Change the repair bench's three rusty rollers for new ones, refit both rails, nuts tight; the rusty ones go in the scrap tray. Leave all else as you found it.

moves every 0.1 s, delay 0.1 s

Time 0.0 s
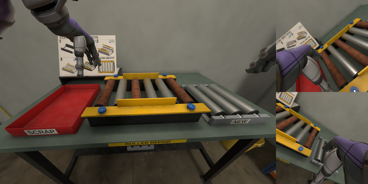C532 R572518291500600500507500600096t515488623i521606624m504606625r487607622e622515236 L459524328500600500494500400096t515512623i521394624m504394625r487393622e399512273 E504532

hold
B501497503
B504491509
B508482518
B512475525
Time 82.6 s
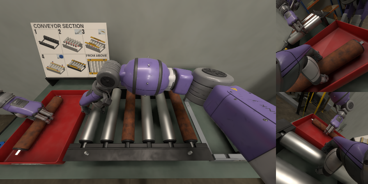C547 R453592304500600500400500499039t516521624i524574625m506574625r490543556e551547299 L385605300500600500400500500039t515480624i523426626m506426625r490457556e376537236 E500547

Rt500499500i500501500m500501500 Lt500501500i500499500m500499500
Rt500499500i500501500m500501500 Lt500501500i500499500
Rt500498500i500501500m500501500 L500500500t500501500i500498500m500498500
R500501500t500498500i500502500m500501500 Lt500501500i500498500m500498500
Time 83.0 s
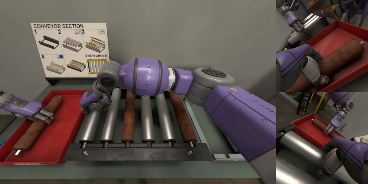C547 R453592304500600500400500499043t516519625i524577625m507577626r490543556e551548299 L385606300500600500400500500043t515482624i523425625m506425625r490457556e376537236 E500547

Rt500494500i500505500m500505500r500499501 Lt500506500i500495500m500495500r500501502
Rt500492500i500508500m500508500r500498505 Lt501508500i500493500m500493500r500501505
Rt500495500i500505500m500505500r500499505 Lt500505500i500496500m500496500r500501505
Ri499500500m500500499r500499505 Lt500501500i500499500r500501506
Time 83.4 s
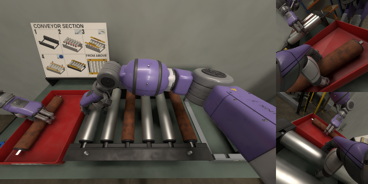C547 R453593304500600500400500499056t515512625i524583626m507583626r490542559e551548299 L385606300500600500400500500055t515489624i524418626m506418626r490458559e376537237 E500547

R500498500i500497500r500499505 L500499500r500501505
R500492500i500498500m500498500r500499504 L500492500t500499500r500501504
R501483500t500501500r500499503 L500481500
R505471499e505483503 L502466500r500500501
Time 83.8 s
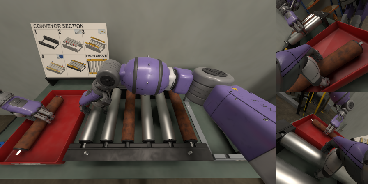C547 R453590304500600500400500499055t515512625i524581626m507581625r490541565e551547299 L385603300500600500400500500055t515488624i524418626m506418626r490460565e376536236 E500547

R512465499e512479503 L506454500r500500501
R529473499e528486500 L519450501
R546489499e544495495 L533455501
R559497498e556500489 L549468502
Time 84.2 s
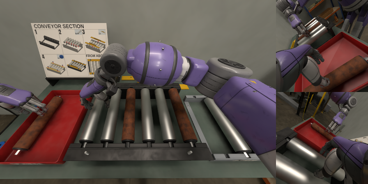C547 R462579304500600501400500499054t516512625i524581626m507581625r490540566e557541300 L391585301500600500400500500055t515488624i523418626m506418626r490460566e376532233 E500547

R564501498e561502483 L559482502
R566503497e563504476 L564493502
R567502497e561502470 L566498502
R567502497e557500465 L568500503e504504519
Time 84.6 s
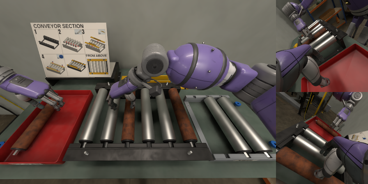C547 R489579303499600501400499499054t516512625i524581626m507581625r490540566e582541293 L416578301499600500400499500055t515488624i523418626m506418626r490460566e376531233 E500547

R567503498e552499461 L568501503
R567503498e548497457 L567500503
R567503497e546495452 L568501502
R566502497499499500500e539493451 L567500503
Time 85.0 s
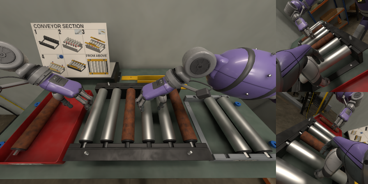C547 R517580302500600501400500499054t516512625i524581626m507581625r490540566e605541276 L444578303499600500400499500055t515488624i524418626m506418626r490460566e378534244 E500547

R566503497e533491451 L567500503
R567503498 L568500502
R567503498 L566501502e532507547
R566502498 L558504502e532504541
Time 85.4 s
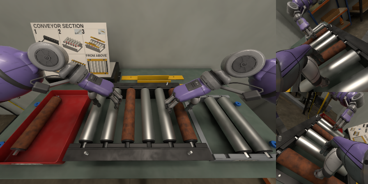C547 R545581301499600501400499499054t516512625i524581626m507581625r490540566e620537255 L473577304499600500400499500055t515488624i524418626m506418626r490460566e387539263 E500547

R567502498 L549509502
R567502498 L532522501
R566502498 L514531501
R565503497 L504532501
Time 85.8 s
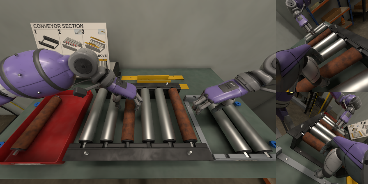C547 R573581301499600501400499499054t516512625i524581626m507581625r490540566e626532238 L490584304500600500400500500055t515488624i524418626m506418626r490460566e399542278 E500547

R562506497 L500524501
R551518498 L500512500
R537530499 L500504500m501499500
R521538500 L500501500
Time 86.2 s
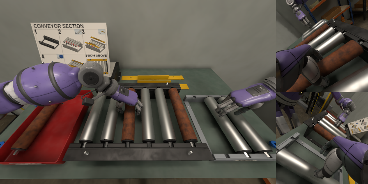C547 R597587300499600501400499499054t516512625i524581626m507581625r490540566e627530231 L491592305500600500400500499054t515488624i524418626m506420625r490460566e400547277 E500547

R509539500
R502532500
R500523500500500500500 Lm500497500
R500512500
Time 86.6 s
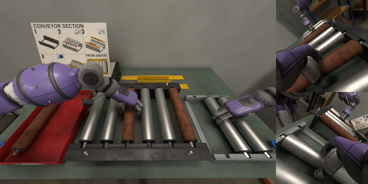C547 R601601300500600500400500498054t516512625i524581626m507581625r490540566e627533233 L491592304500600500400500499054t515488624i524418626m506420625r490460566e400547277 E500547

Lm500497500
R500500501
Lm500497500
Rt499503500i500497500m500497500 Lt500497500i500503500m500501500
R500499500t499508500i500492500m500491500 Lt500492500i500508500m500508500
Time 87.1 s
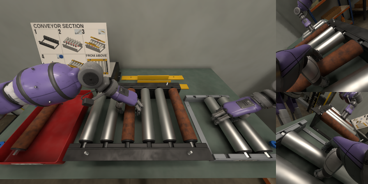C547 R601603300500600500400500499054t516512625i524581626m507581625r490540566e627534234 L491592304500600500400500499054t515488624i523419626m506419625r490460566e400547277 E500547

R500497500t500512500i500488500m500488500 Lt500488500i500512500m500512500
Rt500504500i500496500m500496500 Lt500492500i500507500m500507500
Rt501514497i499494498m499493497r500500499 Lt501486497i499506499m500505498r500500499
Rt504536487i498482495m499482492r500500497 Lt504463487i498517495m499516493r500500497
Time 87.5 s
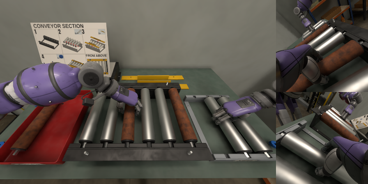C547 R601603300500600500400500498042t515519625i524576626m507576626r490540566e627534234 L491592304500600500400500500042t515482625i524425626m506425626r490460566e400547277 E500547

Rt507553472i497471490m499472487 Lt507446472i497528490m499526488
Rt507552472i497470490m499472487r500500497 L500500500t507446472i497529490m499527488r500500497
Rt507554469i497466488m498467485r500500497 Lt507445469i497533488m499531486r500500497
Rt507553470
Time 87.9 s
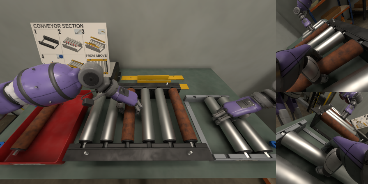C547 R601603300500600500400500499038t515523624i524575625m507575625r490540562e627534234 L491592304500600500400500500038t515479624i523426625m507426625r490460562e400547277 E500547

R500496500t506551472i495468489m497469486r500500497 L500498499t506447472i497531489m497529488r500500497
R500490498t502548476i492472491m493473489 L500490499500500500500t504451476i496528491m494526490
R501481498t501542482i494476494m492477492r500501497 L498480499t503457481i496524493m495523492r500499497
R499466499t502535487i497480495m494480493 L493464500t503463487i497520495m497519494r500499497e494481499
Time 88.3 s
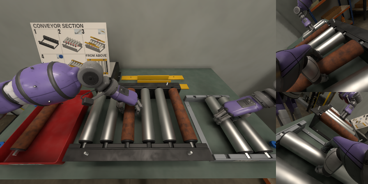C547 R601601300500600500400500499038t515522624i524575625m509574625r490540559e627533234 L491590304500600500400500499038t515479624i524426625m508426625r490460559e400547277 E500547

R495454500t504530490i499483496m499483494r500501498 L483454499t503468490i498518496m498517495e488475494
R484446501t503528491i499484496m499484495r500501499 L465460499t503471491i499516496m499516495r500499498
R473450501t503527492i499485497r500501499 L448476498t503472492i499516497
R459461502t503536488i498481496m498481494r500502499 L437488498t504468490i499518496m499517495r500498499
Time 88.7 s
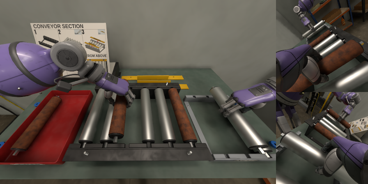C547 R597582300500600501400500499039t515520624i524574625m507574625r490542556e627530231 L480576304500600500400500499039t515480624i523426625m506426625r490458556e394539273 E500547

R447475503t504542483i498478494m499478492 L432495497t505459484i498522494m499521492
R440487503t505545481i498476493m499477491 L430499497t505455481i498524493m499522491
R438494503500500500500i498477493m499478491e497504523 L432499498m499523491
R437498503 L432499498
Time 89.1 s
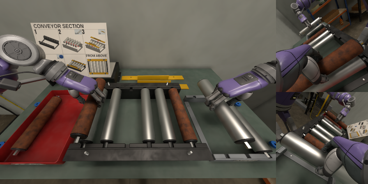C547 R574574301500600500400500498038t515520624i524573625m507573625r490544555e626531236 L452574303501600500400501499039t515480624i524426625m506426625r490456555e381536253 E500547

R437498503t505543483i497478494m498478492 L433498498
R435499503 L430498498t504457482m499522491
R435498504t505541484i498479494m499480492 L431500498t504458483i498523494m499521492
R436498504t504540485i499480495m500481493e477509546 L435506498t504459484i498522494
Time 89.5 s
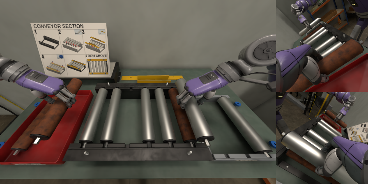C547 R547574302500600500400500498038t515520624i523574625m506573625r490544555e622535251 L423574302501600500400501499039t515480624i524426625m507426625r490456555e376532238 E500547

R438498503e473505546 L443513498t504460485i498521494m499520493
R436498503501501500500t504539486e467504548 L456525498t504461486
R436498503t504538486i499481495e462504547 L472534498t503462486m499519493
R437497504m499482493e458501544 L486532499
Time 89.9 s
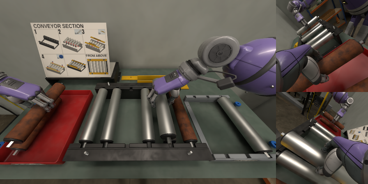C547 R520574303501600500400501499038t515520624i523574625m507573626r490544555e610538271 L401582301501600500400501499039t515480624i524426625m507426625r490456555e375531232 E500547

R439499504t503537487e455501540 L495523500i498520495
R447504503i498482495e459503531 L499511500
R459510502e468505521
R476514502e483507510
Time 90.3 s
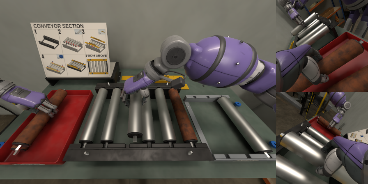C547 R496575304501600500400501499038t514520624i524573625m507573626r490544555e592539288 L399591301500600500400500499039t515480624i524426625m507426625r490456555e376533233 E500547

R490515501e493509503
R499509501e500506499 Lt504463487
Rt504538486i498481495m498481493e501502499
hold
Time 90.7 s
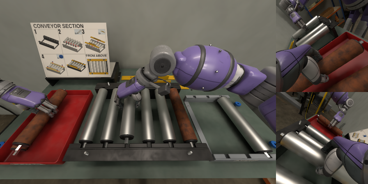C547 R491581305500600500400500499038t514520624i524573625m507573626r490544555e586542290 L399591301500600500400500499039t515480624i524426625m507426625r490456555e376533233 E500547

hold
R500505499 L502505498
R500513498t504539486i499480495 L502513497
R500519498 L501522498
